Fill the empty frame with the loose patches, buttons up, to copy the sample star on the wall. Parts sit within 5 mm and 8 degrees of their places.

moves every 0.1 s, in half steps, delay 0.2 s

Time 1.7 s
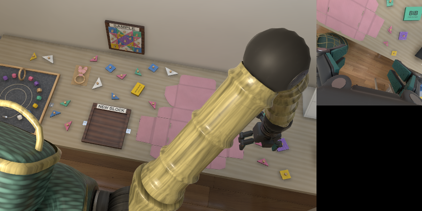C562 R607785363501600501600499499112e561619338

hold
R499500498 B502500505
B508500518
R498500504 B516500535
R495500511 B522501550
R494500512 B526501561
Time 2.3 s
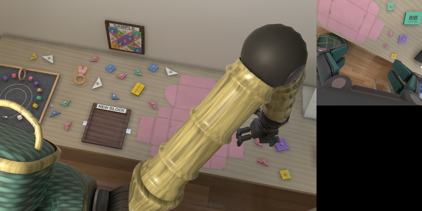C562 R602785374500600501600500505112e558619347

B529502566
R493496498 B530502566
B527502559
B522501549
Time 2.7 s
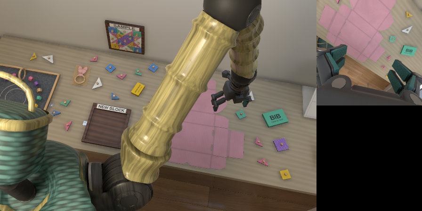C562 R577786416500600500597500523112e538619381

R502498496 B516501534
B508500517
R506498491
hold
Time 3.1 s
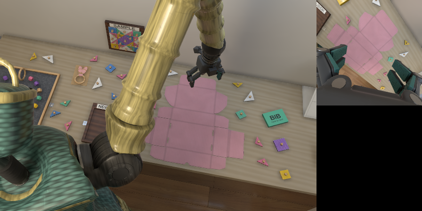C562 R559786437501600500594499534112e525619398

hold
R498498501
hold
hold
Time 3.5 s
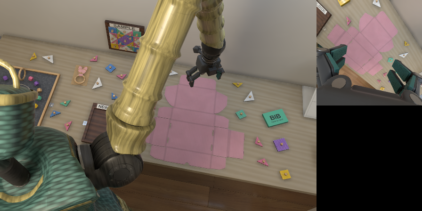C562 R560785437500600501594499534112e525619397

hold
hold
hold
hold
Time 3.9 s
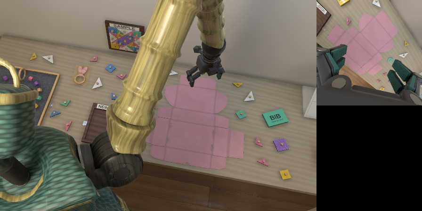C562 R560785436500600501594500534112e525619397

R500504500
R499510498e500512500
R499520498e499522498
R499530498e499532498
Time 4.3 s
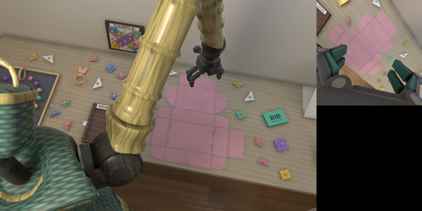C562 R560786436500600501594499534112e526620397

R500538500e500538500
R500546500e502546503
R500552500e505548504
R497548500e504548502
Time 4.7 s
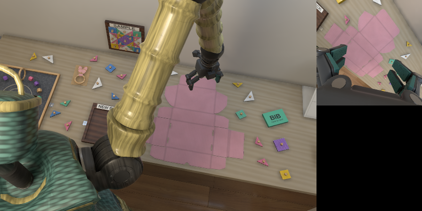C562 R560795436500600501594500534112e526628398

R497542500e500542500
R497538500e500540500
R499536498e500540500
R500540500e500540500
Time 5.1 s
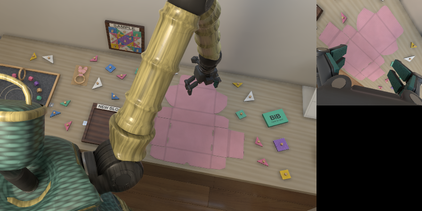C562 R560805436500600501594500534112e526638398

R500542500e500544500
R499540498e499542498
R499540498e499542498
R497542500e500544500
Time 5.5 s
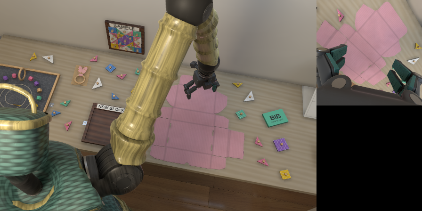C562 R560814436500600501594500534112e526647398

R497544500e501544502
R500540500e500540500
R500540500e500540500
R500538500e500540500
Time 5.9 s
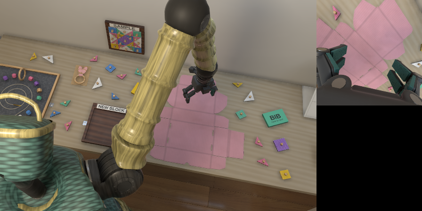C562 R560823436500600501594500534112e526656398

R499536498e499538498
R499538498e499540498
R499540498e500542500
R499540498e500542500
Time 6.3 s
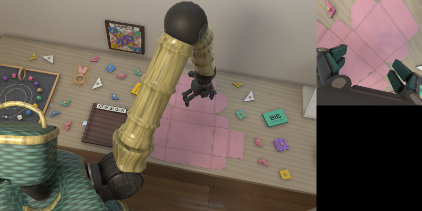C562 R560832436500600501594499534112e526665398

R500540500e500540500
R498540501e500542500
R498536501e498538497
R499528498e492532493
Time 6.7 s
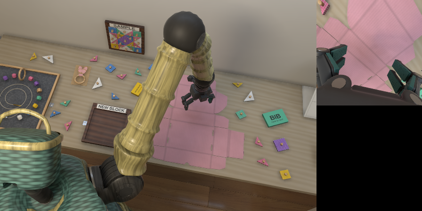C562 R560841436500600501594500534112e526674398

R499518498e494524495
R499508498
hold
hold
